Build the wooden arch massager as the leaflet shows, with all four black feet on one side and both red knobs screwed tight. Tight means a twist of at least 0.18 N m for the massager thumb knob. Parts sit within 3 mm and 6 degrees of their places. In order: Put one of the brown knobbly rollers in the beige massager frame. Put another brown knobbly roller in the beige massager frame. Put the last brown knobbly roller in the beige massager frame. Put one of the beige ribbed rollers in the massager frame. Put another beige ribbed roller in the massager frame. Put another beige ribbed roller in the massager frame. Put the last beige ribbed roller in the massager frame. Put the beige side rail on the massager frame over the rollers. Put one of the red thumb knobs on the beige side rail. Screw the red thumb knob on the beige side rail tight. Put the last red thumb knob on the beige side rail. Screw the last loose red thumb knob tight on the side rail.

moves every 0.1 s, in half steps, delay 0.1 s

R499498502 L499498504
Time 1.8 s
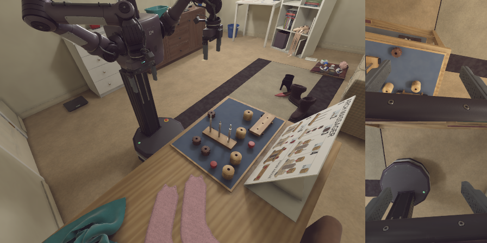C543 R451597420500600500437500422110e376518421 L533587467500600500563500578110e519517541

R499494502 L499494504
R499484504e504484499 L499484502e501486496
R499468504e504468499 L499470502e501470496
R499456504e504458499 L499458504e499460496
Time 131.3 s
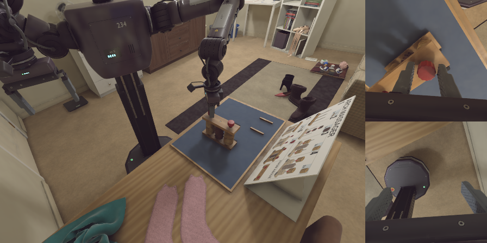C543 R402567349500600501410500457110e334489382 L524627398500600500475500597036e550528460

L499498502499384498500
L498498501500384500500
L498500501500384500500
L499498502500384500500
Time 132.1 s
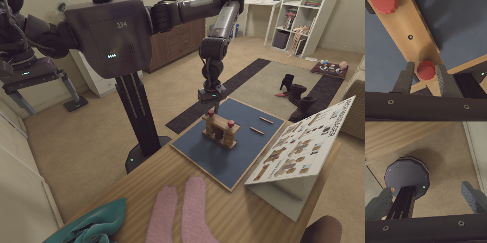C543 R402567349500600500410500457110e334489382 L524627397500600500406500466036e550531461

L499500502501384498500
L499498502501384498500
L498498501498384499500
L498498501498384499500e500504500
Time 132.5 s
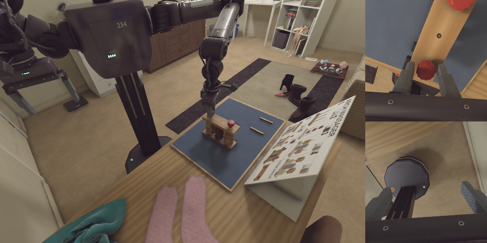C543 R402567349500600501410500457110e334489382 L524627398500600500477500403036e551534462

L499498502500384500500
L499498502500386500500
L499500502500384500500e501504498
L498500501500384500500
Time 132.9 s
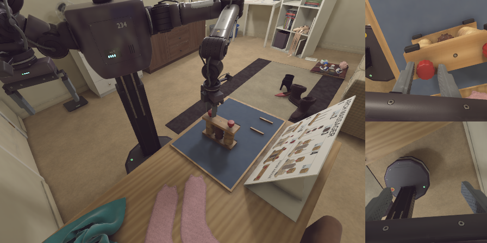C543 R402567349500600501410500457110e334489382 L524627398500600500551500414036e551535462

L498498501500384500500
L499498502500384500500
L499498502500384500500e500502494
L499498502500384500500
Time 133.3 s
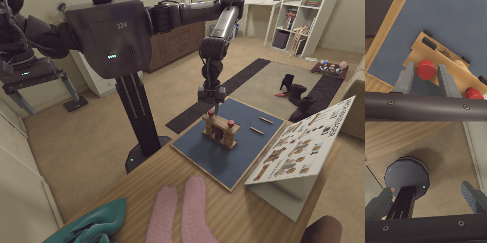C543 R402567349500600500410500457110e334489382 L524627397500600500599500485036e551536462

L498500501500384500500
L499500502500392500500
L500498500498434499500
L499498502498478499500
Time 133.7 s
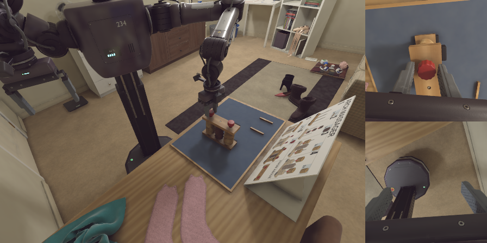C543 R402567349500600501410500457110e334488382 L524627397500600500572500570036e551538462

L497498503500496500500
hold
hold
L499498502500502500464
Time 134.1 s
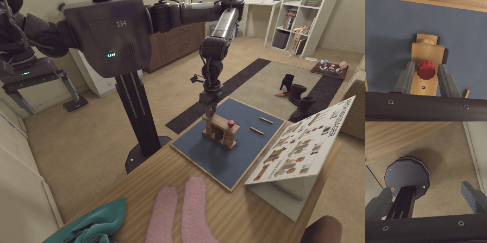C543 R402567349500600501410500457110e334488382 L524627398500600500568500573036e551538462

hold
hold
hold
hold
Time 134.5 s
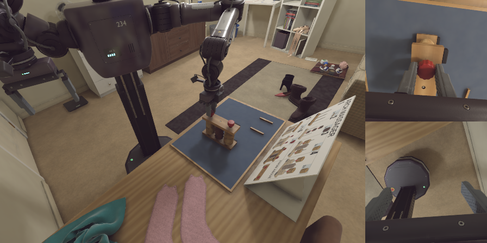C543 R402567349500600501410500457110e334488382 L524627398500600500569500572026e551538463

hold
L498500501500508500500
L498500501500548500500e500488494
L498500501500592500500
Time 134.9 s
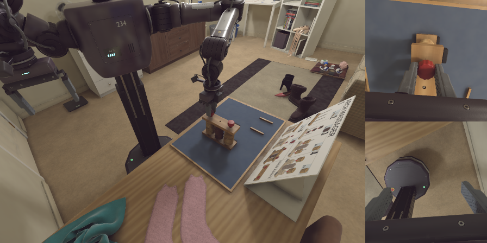C543 R402567349500600500410500457110e334488382 L524627398500600500579500561026e551537462

L498500501500612500500
L498500501500614500500
L499500502500616500500
L499500502500616500500e498490493
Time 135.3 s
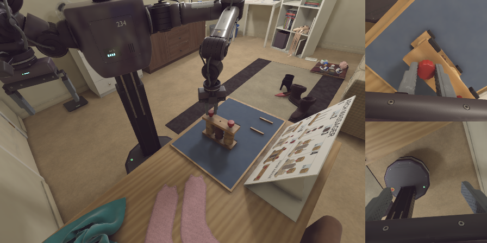C543 R402567349500600501410500457110e334488382 L524627398500600500600500490026e551536462

L499500502500616500500
L499500502500616500500
L499500502500616500500
L499500502500616500500e498486493
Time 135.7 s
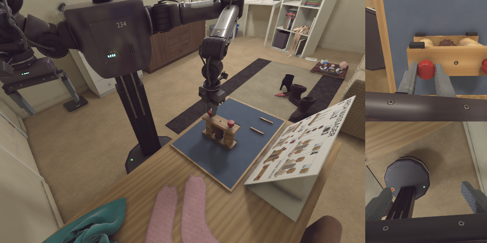C543 R402567349500600501410500457110e334488382 L524627398500600500556500417026e551535462

L499500502500616500500
L500500500500616500500
L500500500500616500500
L500500500500616500500e498490491
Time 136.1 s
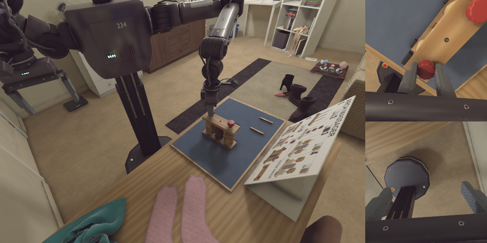C543 R402567349500600500410500457110e334489382 L524627398500600500461500408026e551533462

L500500500501616498500
L500502500501616498500
L500502500500616500500
L499502502500614500500e499488496
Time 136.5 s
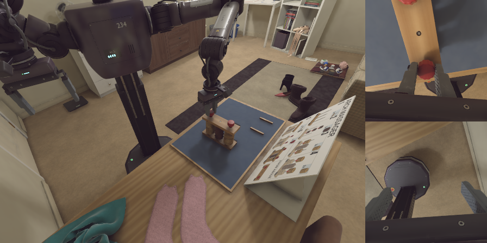C543 R402567349500600500410500457110e334489382 L524627398500600500408500462026e551531461

L499502502500614500500
L500502500500616500500
L498502499500616500500e498490491
L498502499500616500500
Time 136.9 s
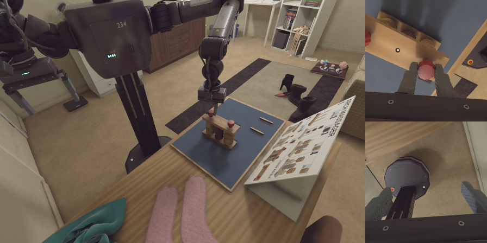C543 R402567349500600500410500457110e334489382 L524627398500600500417500556026e550529460

L498502499500616500500
L499502502498616499500e496490493
L499502502498616499500
L498502501500608500500
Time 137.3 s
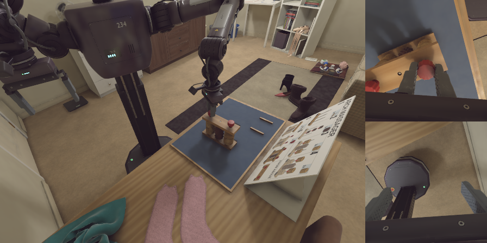C543 R402567349500600501410500457110e334489382 L524627398500600500491500600026e550526459

L498502501500568500500
hold
hold
L498502501500500500500
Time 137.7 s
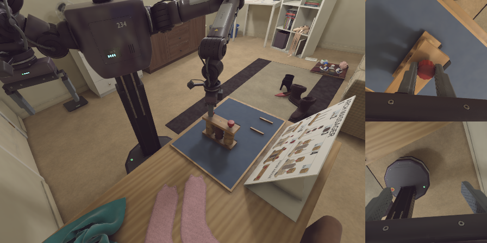C543 R402567349500600501410500457110e334489382 L524627398500600500521500598026e550526459

L498502501500500500514
L498502501500500500510
hold
hold
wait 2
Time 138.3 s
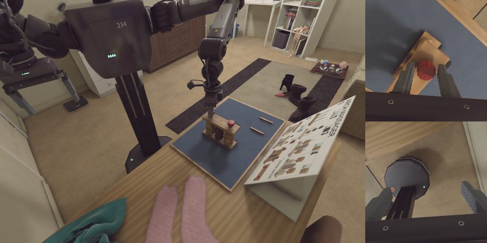C543 R402567349500600501410500457110e334489382 L524628397500600500521500598036e550526459

L499498502500490500500
L499498502498450499500e500498500
L499498502498408499500
L498498501500388500500
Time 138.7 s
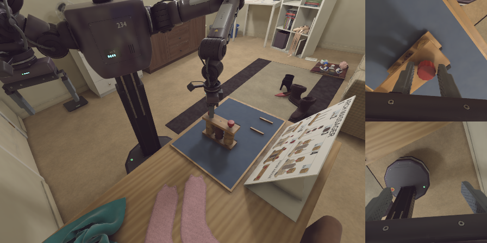C543 R402567349500600501410500457110e334489382 L524628398500600500484500599036e550526459

L499498502500384500500
L499498502500384500500e501508498
L499500502500384500500
L498498499498384499500
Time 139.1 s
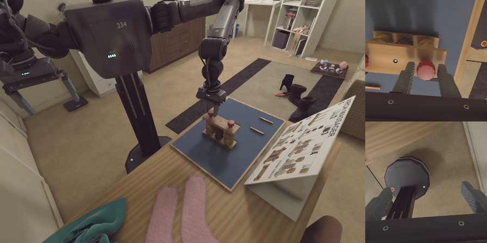C543 R402567349500600501410500457110e334489382 L524627397500600500414500551036e550529460

L498498501500384500500
L499498504500384500500e501506498
L499500502500384500500
L498500501500384500500
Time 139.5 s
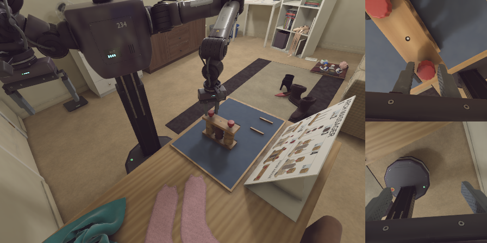C543 R402567349500600500410500457110e334489382 L524627398500600500406500465036e551531461

L498498501500384500500e501508498
L499498502501384498500
L499498502501386498500e500504494
L499500502500384500500
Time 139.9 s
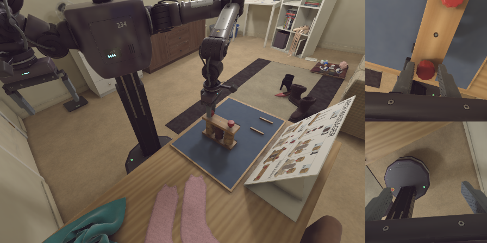C543 R402567349500600501410500457110e334489382 L524627398500600500467500406036e551533461

L498498499498384499500
L499498502500384500500e499504496
L499498504500384500500
L498498501500384500500
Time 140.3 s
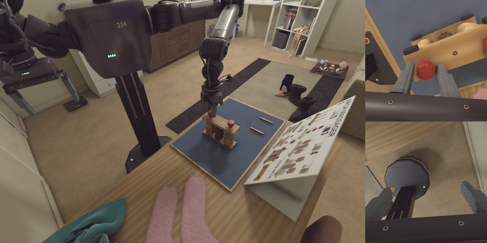C543 R402567349500600501410500457110e334489382 L524627397500600500552500415036e551534462

L498500501500384500500
L499498502500384500500e499502496
L499498502500384500500
L498498501500386500500
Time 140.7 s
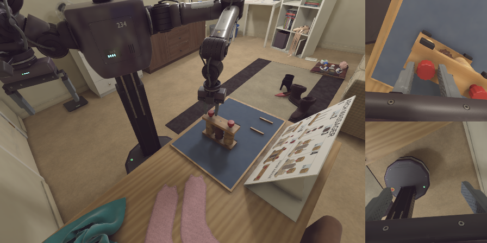C543 R402567349500600501410500457110e334488382 L524627397500600500599500486036e551536462

L499500502500384500500
L499498502500384500500e500506500
L499498502500392500500
L498498499500434500500
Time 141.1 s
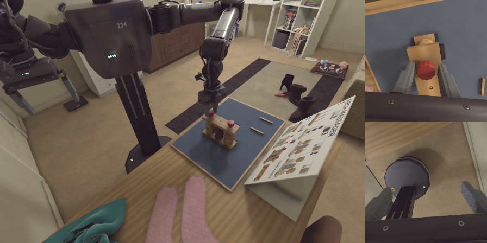C543 R402567349500600501410500457110e334489382 L524627398500600500575500566036e551538463

L498498501500476500500
hold
hold
L499500502500502500464
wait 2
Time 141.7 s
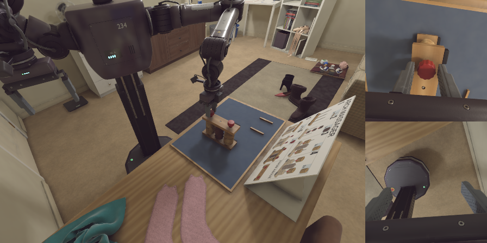C543 R402567349500600500410500457110e334489382 L524627397500600500568500573036e551538462

hold
hold
hold
L498498501500508500500
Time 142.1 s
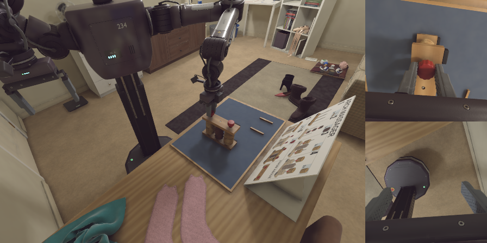C543 R402567349500600501410500457110e334489382 L524627398500600500568500573026e551538462

L498498501500548500500e501492496
L498498501500592500500
L498498501500612500500
L498498501500616500500e500490494
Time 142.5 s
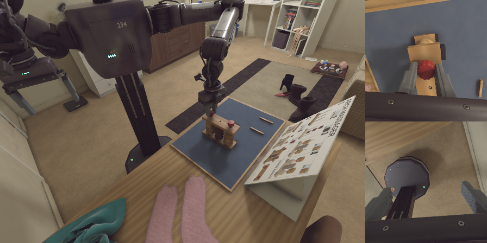C543 R402567349500600501410500456110e334489382 L524627398500600500590500544026e551537462

L499498502500616500500
L499498502500616500500
L499500502500616500500
L499500502500616500500e499490496
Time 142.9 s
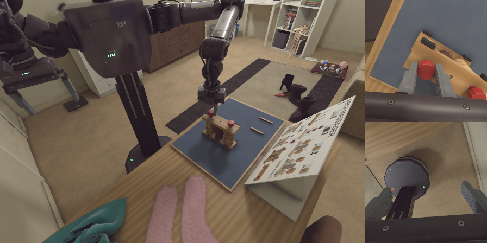C543 R402567349500600501410500457110e334488382 L524627398500600500591500459026e551535462

L499500502500616500500
L499500502500616500500
L499500502500616500500
L499500502500616500500e499488496
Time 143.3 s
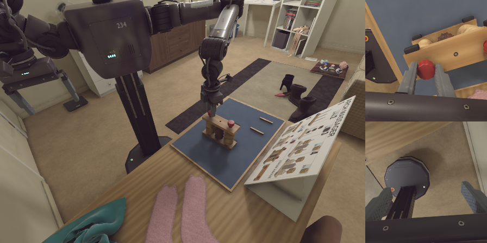C543 R401567349500600501410500457110e334489382 L524627398500600500526500403026e551534462

L500500500500616500500
L500500500500616500500
L500500500500616500500
L500500500500616500500e497488489
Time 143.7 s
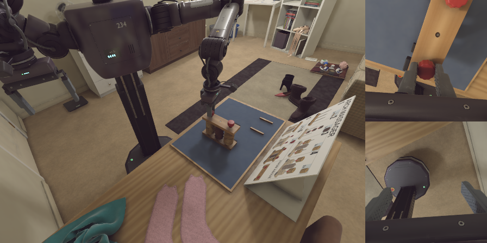C543 R401567349500600500410500457110e334489382 L524627398500600500442500419026e551532461

L500500500500616500500
L500500500500616500500
L500500500500616500500
L498500499500616500500e496488486
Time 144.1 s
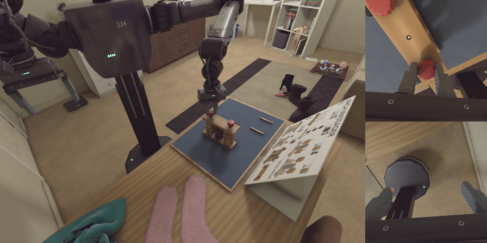C543 R402567349500600501410500457110e334488382 L524627398500600500400500504026e550530461

L498500499500616500500
L498500499500616500500
L498500501500616500500e496488491
L499500502500616500500
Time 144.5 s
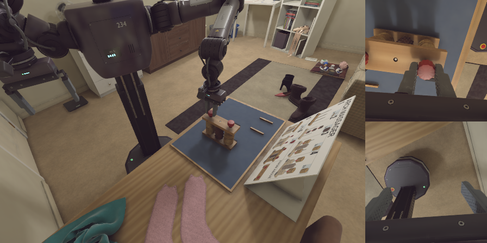C543 R402567349500600501410500457110e334489382 L524627398500600500440500580026e550528460

L498500501500618500500
L498500501500608500500
L498500501500568500500
hold
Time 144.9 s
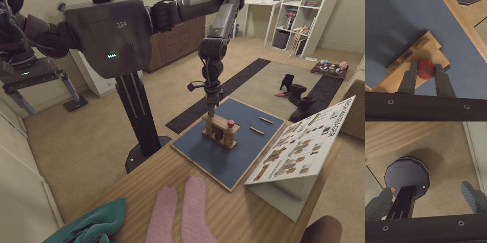C543 R402567349500600501410500457110e334489382 L524628398500600500511500599026e550526459

hold
hold
L498500501500500500514
L498500501500500500510
hold
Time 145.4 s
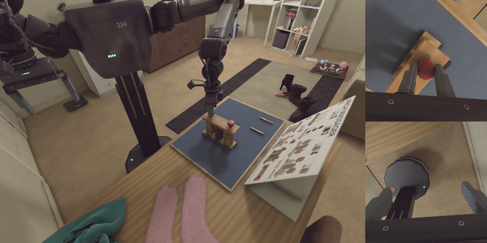C543 R402567349500600501410500457110e334489382 L524628398500600500521500598026e550526459

hold
hold
hold
L499500502500474500500e499496496
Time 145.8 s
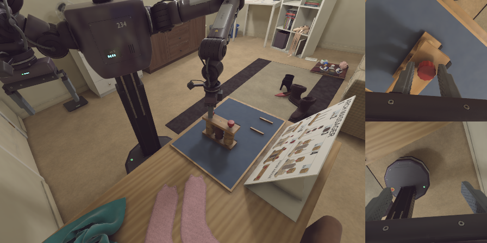C543 R402567349500600501410500457110e334489382 L524628397500600500521500598036e550526459

L499498502500428500500
L499498502501396498500
L499498502501384498500
L499498502498382499500e501506502
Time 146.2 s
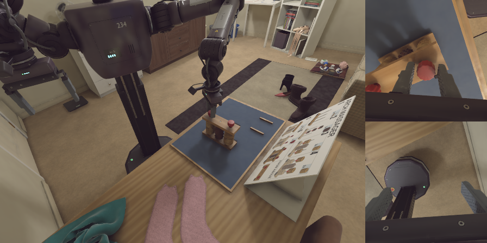C543 R402567349500600501410500457110e334489382 L524628398500600501464500593036e550527459

L499500502498384499500
L498498499498384499500
L498498501500384500500
L499498502500384500500e501506498
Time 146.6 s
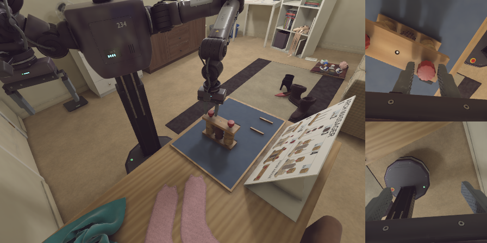C543 R402567349500600500410500457110e334489382 L524628397500600500405500531036e550529460

L499500502500384500500
L498498501500384500500
L499498504500384500500e499506496
L499498502500384500500
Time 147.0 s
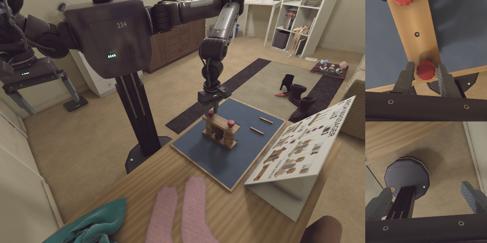C543 R402567349500600500410500457110e334489382 L524628398500600500423500437036e551532461

L499498502500384500500
L499500502501384498500
L498500501501384498500e501504496
L498498501498386499500
